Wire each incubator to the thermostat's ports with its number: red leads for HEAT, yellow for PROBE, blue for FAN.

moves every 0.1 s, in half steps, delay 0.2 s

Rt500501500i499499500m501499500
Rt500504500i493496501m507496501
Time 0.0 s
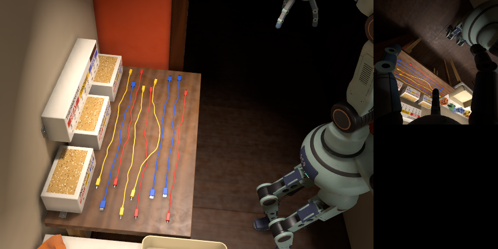C548 R610672544501600500518500402142t500418647i571541647m429541647e652629471

Rt500523506i477487506m523487506
Rt500537507i475486505m525486505
Rt500537505i475486503m525486503
Rt500541497i475486500m525486500
Rt500542488i476486497m524486497
Rt500541482i476486495m524486495
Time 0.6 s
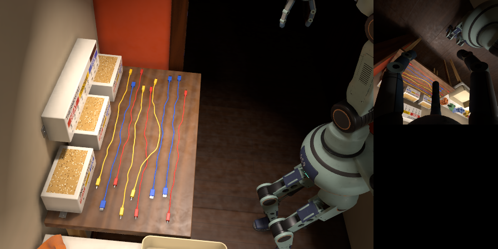C548 R610672544501600500518500402078t500457654i543525652m457525652e652629471

Rt500537474
Rt500531470
Rt500524473
Rt500515481
Rt500507486
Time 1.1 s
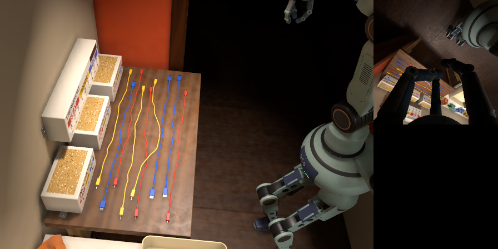C548 R610672544501600500518500402021t500518620i516509647m484509647e652629471

Rt500502492
Rt500500495 B504499498
Rt500499497 B513497493
B525495486
Rt500500499 B538492479
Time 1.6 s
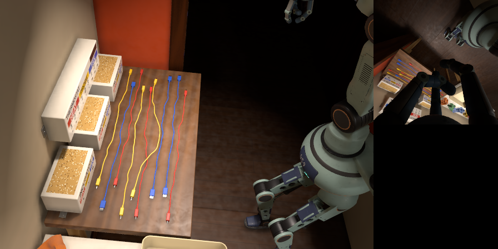C548 R610672544500600500518500402027t500528602i516509647m484509647e650629471

B548489474
B556487470
Rt500500501 B560486467
B561485466
Rt500500502 B560486467
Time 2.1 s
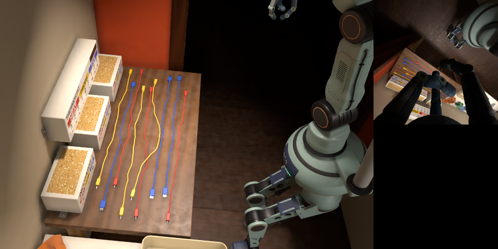C548 R591672550500600500509500400026t500528601i516509647m484509647e623629473

B556487469
B549489472
B539491478
B528493484
B516496491
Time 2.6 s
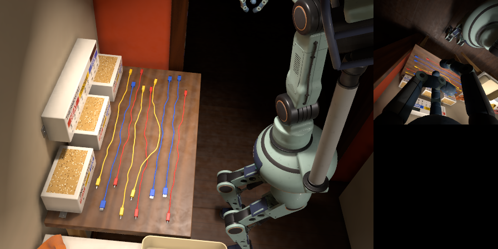C548 R569672559501600500497500400027t500528603i516509647m484509647e594629479

hold
hold
hold
hold
hold
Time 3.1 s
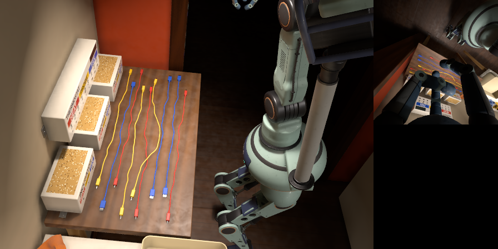C548 R566672561501600500495500400026t500528603i516509647m484509647e590629480

hold
hold
hold
R500506500e500506500
R500520500e500520500
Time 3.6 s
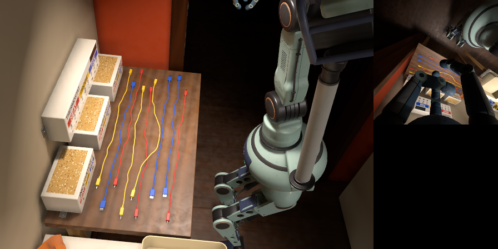C548 R566672561501600500495500400027t500528603i516509647m484509647e590629480

R500536500e498536501
R502548499e497544499
R502552499e499544498
R498548501e497542499
R498542501e497540499
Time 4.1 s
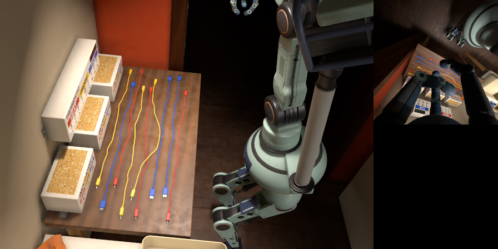C548 R566681561501600500495500400027t500528603i516509647m484509647e589638480

R500538500e496540500
R500540500e496540500
R500540500e495540498
R500532500e494540500
R500516500e494532502
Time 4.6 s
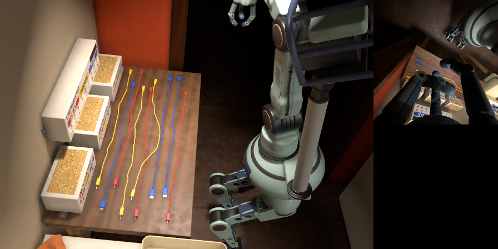C548 R566693561501600500495500400026t500528603i516509647m484509647e588649479

hold
hold
hold
hold
Ri505502500m495502500
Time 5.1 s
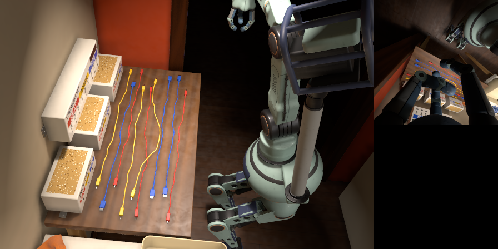C548 R566696561501600500495500400027t500528603i516509647m484509647e587653480

Ri507504500m493504500
hold
hold
hold
hold
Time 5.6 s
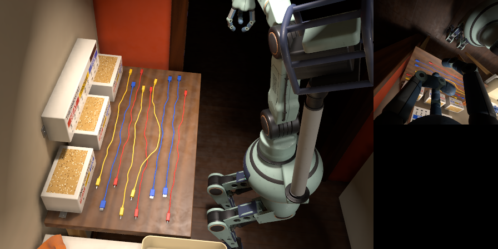C548 R566696561501600500495500400036t500528603i522512647m478512647e587653480

hold
hold
hold
R484510480496500500500
R467520459492500501500
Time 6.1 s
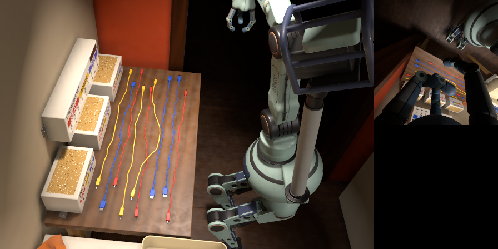C548 R566696561501600500495500400037t500528603i523513647m477513647e587653480

R452528439488500502500
R441532428485502501500
R438536425484502502500
R438536425484500502500
R437536423484500502500
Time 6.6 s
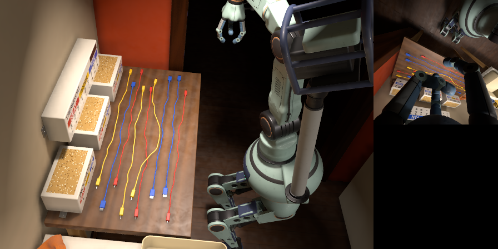C548 R553704545500599489494489401037t500528603i522513647m477513647e590653474

R437536423482502503500
R437536423482502503500
R437536423482502504500
R437536423484502504500
R437536423484500502500
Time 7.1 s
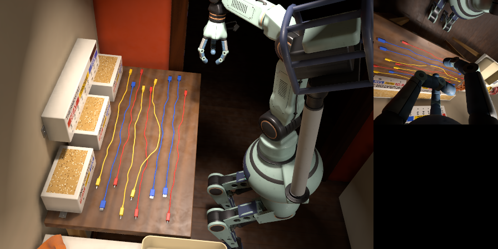C548 R536714523499597474493474404037t500528603i522513647m477513647e594652474

R435536424482500503500
R435536424482502504500
R437538423482502504500
R437538423482502503500
R435536424482502503500
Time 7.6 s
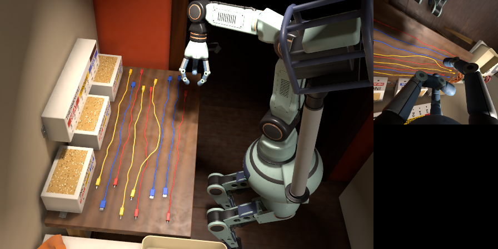C548 R519724502497592461493460408037t500528603i523513647m477513647e591652478

R435536424484502504500
R435536424489502504500
R437536423
R436536421
R434536420498500501500
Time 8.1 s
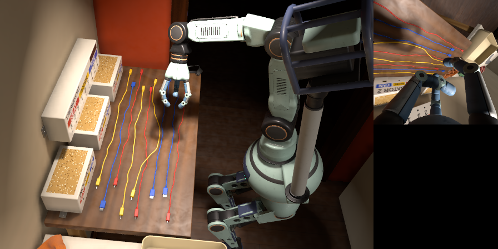C548 R502734480496587451493451413037t500528603i523513647m477513647e583654483

R433536423
R434538422
R436538421
R434536422
R434536422
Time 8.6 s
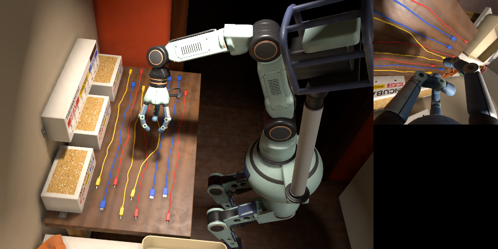C548 R485744458497587451493450413037t500528603i523513647m477513647e568659483

R434538420
R434538422
R434536422
R434536422
R434538422
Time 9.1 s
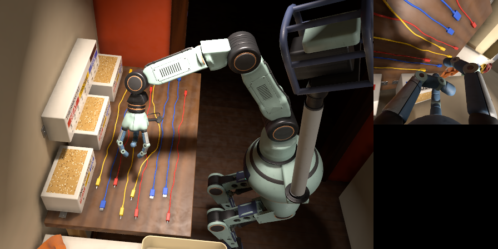C548 R468754437497587451493451413037t500528603i523513647m477513647e551669477

R433538423
R434538422
R437540423
R443542434
R464544460
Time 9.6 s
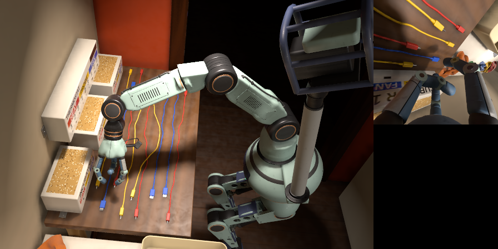C548 R451764415496587451493451413037t500528603i523513647m477513647e534686467

R484540487
R496522500
R498508501
hold
hold
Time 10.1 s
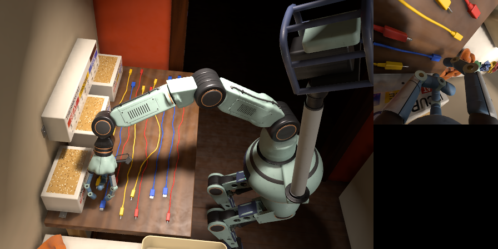C548 R446771410496587450493450414037t500528603i523513647m477513647e530693463

hold
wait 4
R504514499
R506526498
R504532499
R504532499499500498500
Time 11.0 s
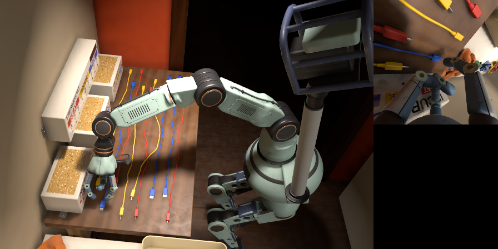C548 R447774410496587450493450414037t500528603i523513647m477513647e529693463

R502524499
R500516500
R500508500
hold
hold
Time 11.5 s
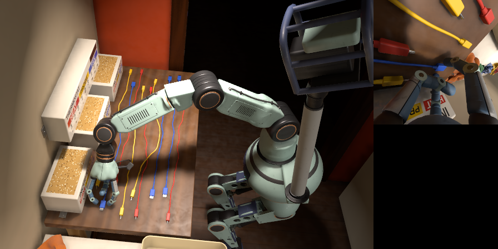C548 R447780410496587450493450414037t500528603i523513647m477513647e528695463

Ri492495500m508495500
Ri482490493m518490493
Ri480489490m520488490
Ri481489488m519488488
Ri480491487m520491487
Ri479494487m521494487
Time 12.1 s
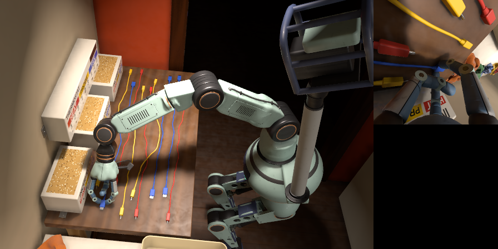C548 R447780410496586450493450414022t500528603i514505644m486505644e528695463

Ri478497487
Rm521497488
Ri479498488
hold
hold
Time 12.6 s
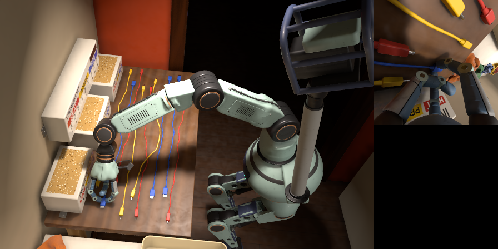C548 R447780410496586450493450414021t500528603i513502643m486503643e528695463

R500488500500508500500
R501474502500514500500
R503458503500520500500
R507450506500524500500
R512456510500530500500
R516464515500536500500
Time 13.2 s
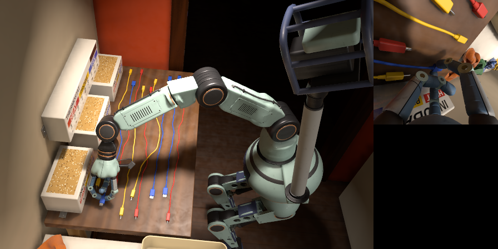C548 R447773410490586451483450415021t500528603i513502642m486502643e533688464

R518470521502538499500
R521472522502536499500
R521474522500536500500
R522474524500538500500
R522474524502538499500
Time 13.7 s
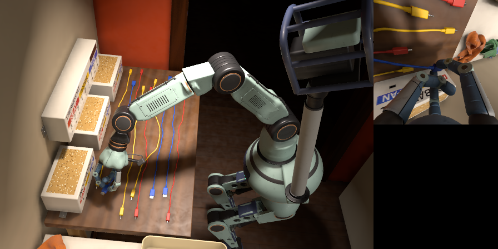C548 R452764415474586457456450426021t500528603i513502642m486502643e545674467

R523474521501536497500
R521476522499536498500
R520478525500538500500
R518480525502538499500
R516482526502538499500
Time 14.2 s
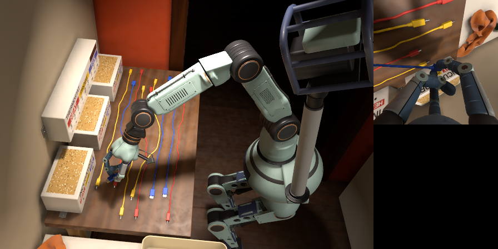C548 R457757422461586468433450446021t500528603i513502642m486502643e557666470

R514484527500538500500
R514486533500536500500
R514488555501532497500
R514490578501526497500
R508498595500522500500
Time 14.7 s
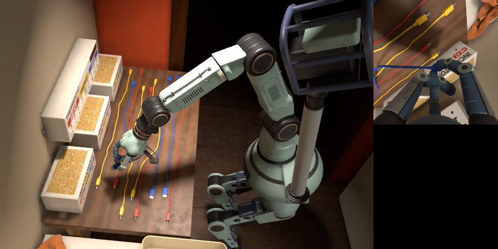C548 R461752431453586483419450471021t500528603i513502642m486502643e565661472

R503508604500520500500
R501516604502518499500
R499516605502518499500
R498516603500518500500
R498516603500520500500
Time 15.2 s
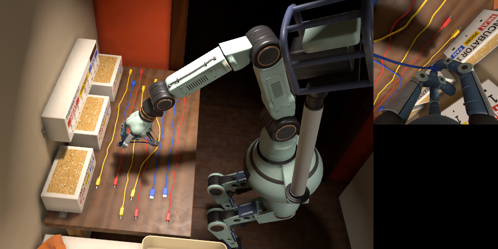C548 R463754457451587493414450487021t500528603i513502642m486502643e569659478

R497516606502520499500
R498516603502518499500
R492518599502516499500
R486520593500514500500
R477520577501510502500
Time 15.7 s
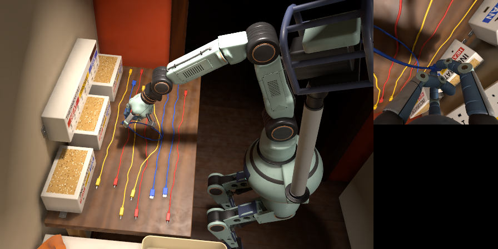C548 R462758486451587501413450503021t500528603i513502642m486502643e567660482

R473518564
R469518554
R466518551
R469516544
R478512534
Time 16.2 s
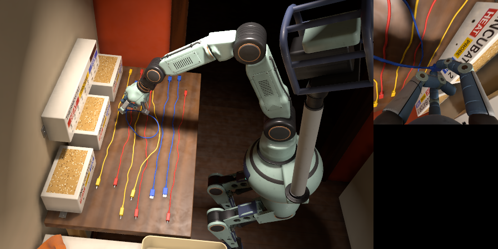C548 R454763505450587504414450507021t500528603i513502642m486502643e558665487

R489506517
hold
R500500500
hold
hold
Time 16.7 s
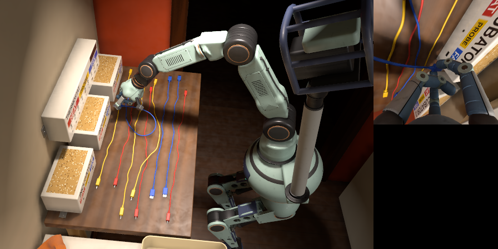C548 R450766511450587504414450507021t500528603i513502642m486502643e554667489

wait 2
R496510491501500504500
R493522481503500507500
R490532474502500510500
R489534472502500512500
R490526480
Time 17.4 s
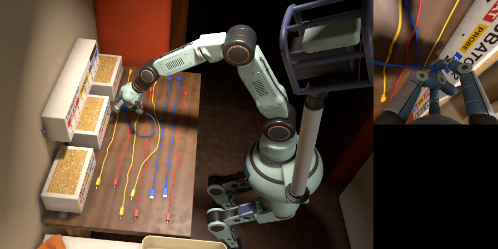C548 R449769508446584505416446507021t500528603i513502642m486502643e553668488

R491514493
R491506499
R492502501
R494500500
R494498500501500502500
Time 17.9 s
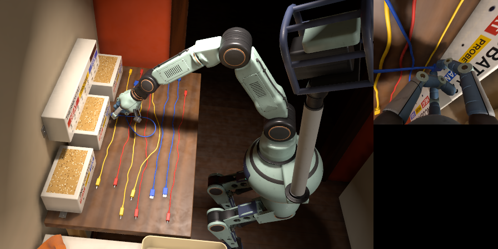C548 R446773505444582506418443506021t500528603i513502642m486502643e550670488

R489498500
R487500500
R490502502
hold
hold
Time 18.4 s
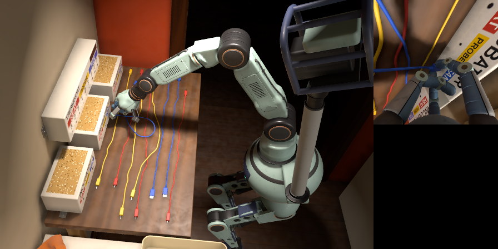C548 R445773505443582506418443506020t500528603i513500641m486500642e549670488

hold
hold
R492500501497498499500
R486500503
R484500504498498501500
R485502501
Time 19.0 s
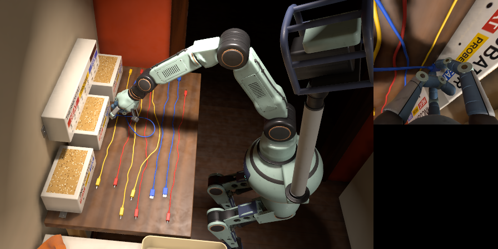C548 R444773505443582505418443506020t500528603i513499641m486499641e549671488

R488504502500500500500
hold
hold
hold
hold
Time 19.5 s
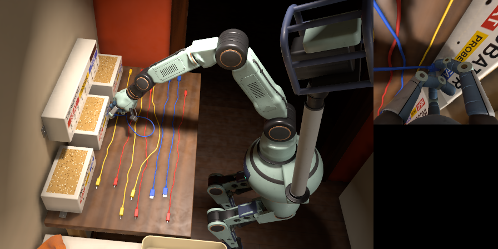C548 R443773505443582504418443506020t500528603i513498641m487498641e548672489

hold
R500502500
R504502500
R504502500
hold
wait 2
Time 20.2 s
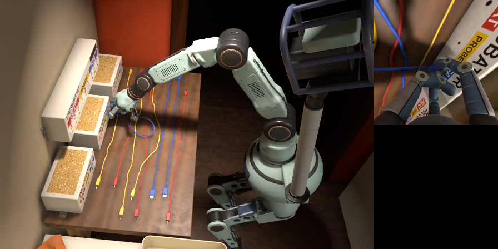C548 R444773505443582504418443506020t500528603i514500642m487500642e549671488

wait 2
Rt500500499i509506498m491506498
Rt500500498
Ri509506498m491506498
Ri512508500m488508500
Rt500500501i505506504m495506504
Ri499504505m501504505
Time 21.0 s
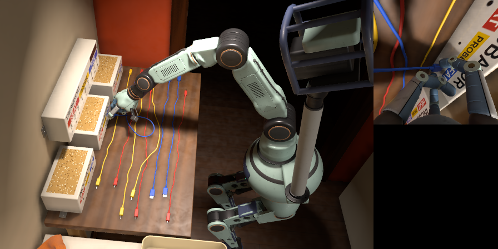C548 R444773505443582504418443506032t500528601i522506639m479506639e549671488

Ri494501504m506501504
Rt500500501i496501504m504501504
hold
Ri499501502
hold
